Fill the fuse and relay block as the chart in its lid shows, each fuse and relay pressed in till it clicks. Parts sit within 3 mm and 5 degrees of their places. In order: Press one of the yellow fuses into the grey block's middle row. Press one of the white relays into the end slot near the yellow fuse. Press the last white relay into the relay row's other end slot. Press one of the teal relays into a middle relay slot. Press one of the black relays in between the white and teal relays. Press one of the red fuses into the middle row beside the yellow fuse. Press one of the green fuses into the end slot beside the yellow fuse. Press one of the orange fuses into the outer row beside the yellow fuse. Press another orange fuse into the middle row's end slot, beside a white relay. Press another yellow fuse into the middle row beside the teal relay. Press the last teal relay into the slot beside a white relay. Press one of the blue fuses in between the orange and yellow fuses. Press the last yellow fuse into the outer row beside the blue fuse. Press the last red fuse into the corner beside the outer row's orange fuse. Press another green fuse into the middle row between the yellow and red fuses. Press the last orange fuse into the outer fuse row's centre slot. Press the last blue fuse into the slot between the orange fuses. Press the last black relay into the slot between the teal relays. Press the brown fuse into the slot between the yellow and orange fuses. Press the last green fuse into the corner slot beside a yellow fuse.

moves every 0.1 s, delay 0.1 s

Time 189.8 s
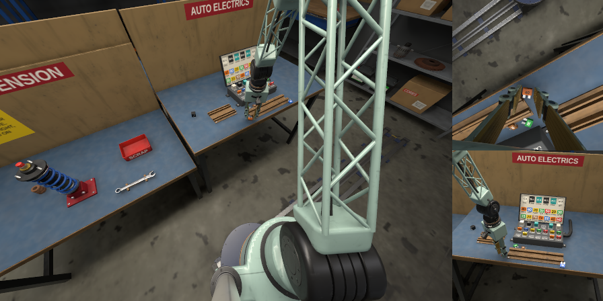C555 R541672441501599515400500509036e543486370

hold
R500505500500499500500
R501509500500498500500
R501511500500498500500
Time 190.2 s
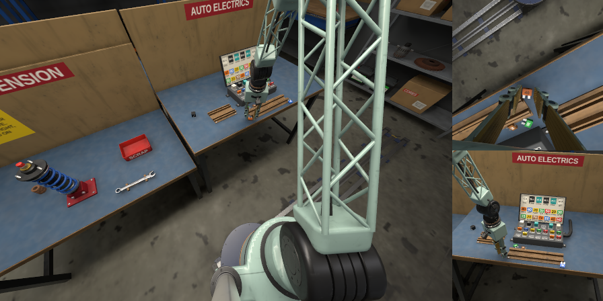C555 R541673441501599515400500508036e543487370

R500508499
hold
hold
hold
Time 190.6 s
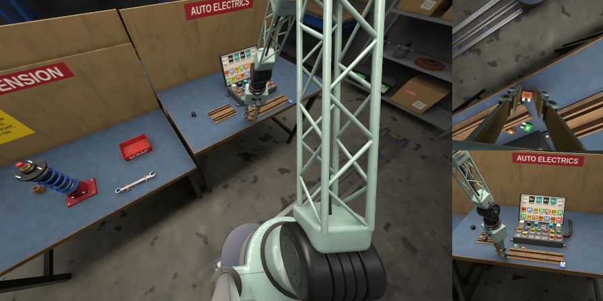C555 R541676441501599515400500507036e543489372

R500500500500500500482
hold
hold
hold
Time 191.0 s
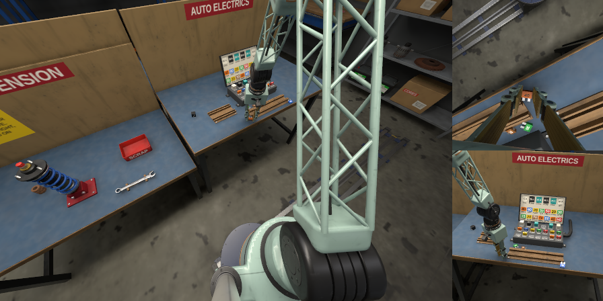C555 R541676441501599515400500507029e543489372

hold
hold
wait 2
R500497500
R500492500
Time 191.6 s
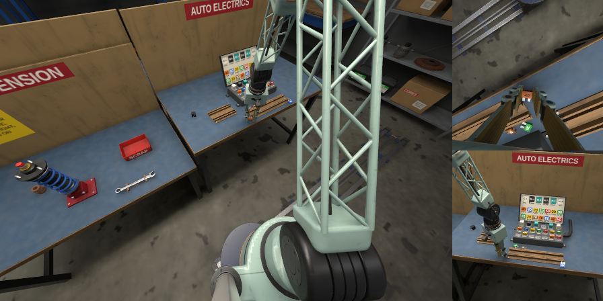C555 R541676441501599515400500507028e543489372

R501482500500501502500
R502473502499504504500
R503468507497508508500
R504469512496512512500
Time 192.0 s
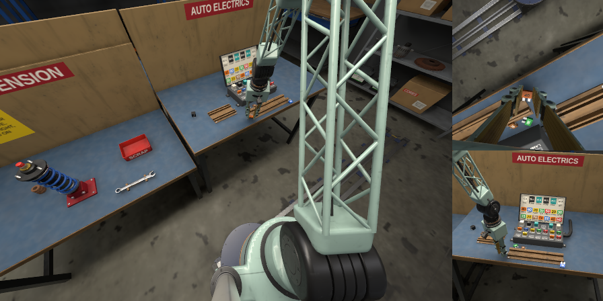C555 R541669441499599515400498510028e544484368

R507473518495516517500
R508475522495520521500
R508480525495521524500
R508485526495522525500
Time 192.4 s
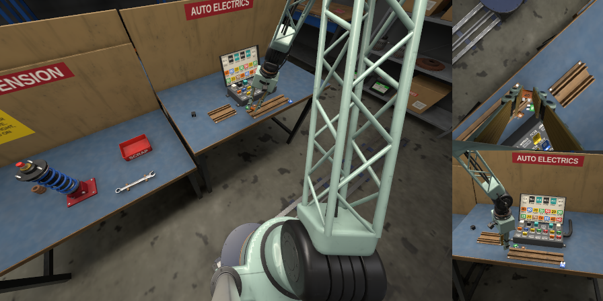C555 R544657448482598511408480533028e555482365

R509488527495523526500
R509490527495524526500
R510492528496524526500
R510494527496524525500
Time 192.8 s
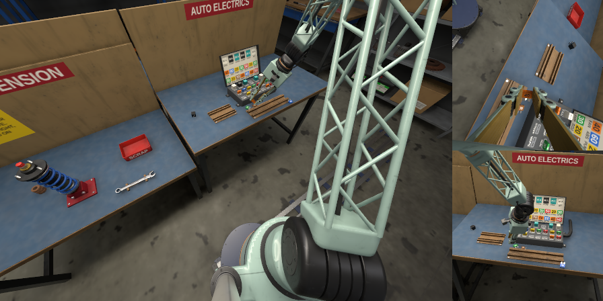C555 R547651459454588513435457562028e571488370

R510496527496524525500
R510498527496524525500
R511499527496524525500
R511500528496524525500
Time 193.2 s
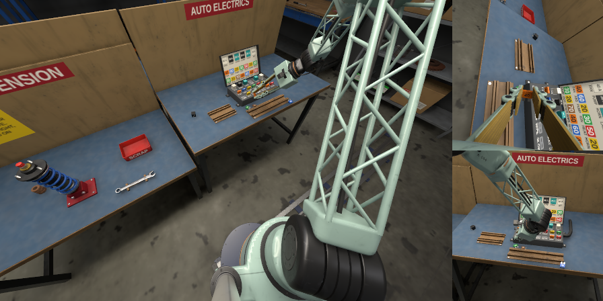C555 R551649470434570526476447582028e585498375

R510501527496524524500
R510503527496524524500
R510504527496525524500
R511506527495525524500
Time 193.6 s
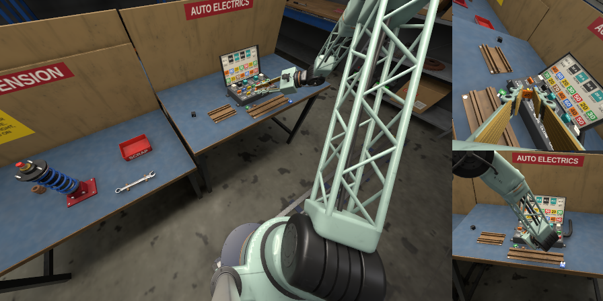C555 R555649481426549546522454586028e595510380

R511507527495525524500
R511509527495524524500
R510512525495523523500
R509514523496522521500
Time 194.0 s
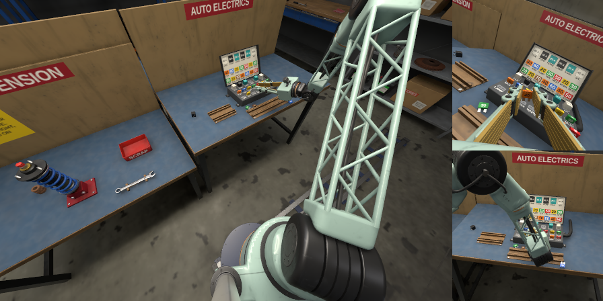C555 R560651493432529567562476574028e599521386

R508516519497519516500
R506518513497514512500
R503514507498508507500
hold
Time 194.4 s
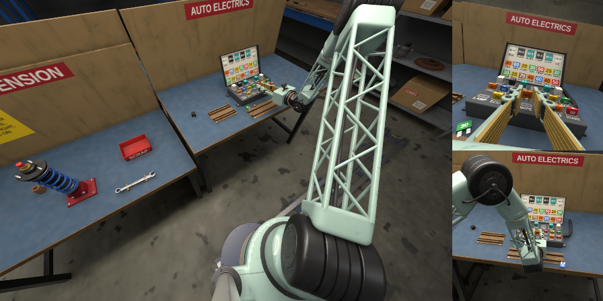C555 R563657501445518581582497557028e596531392

hold
hold
R500502500
R501504500
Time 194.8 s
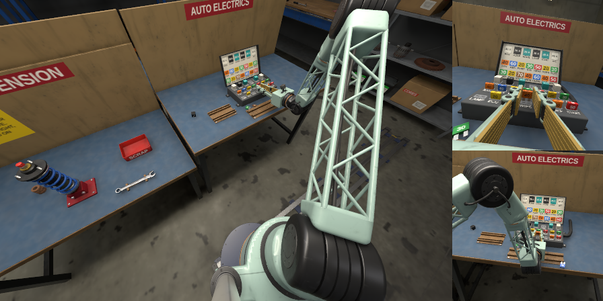C555 R563659502447517583584499554028e596533393

R501505500
R501504500
R500505500
R500506500
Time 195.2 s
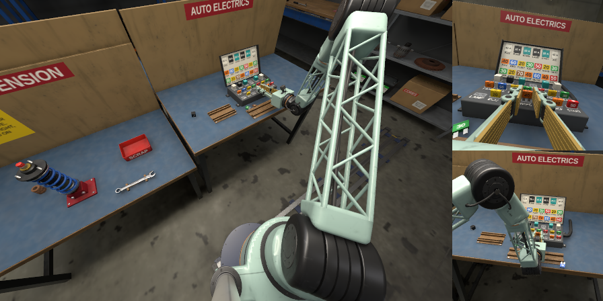C555 R563660502447517583584499554028e596535393

R500505500
hold
hold
R500506500
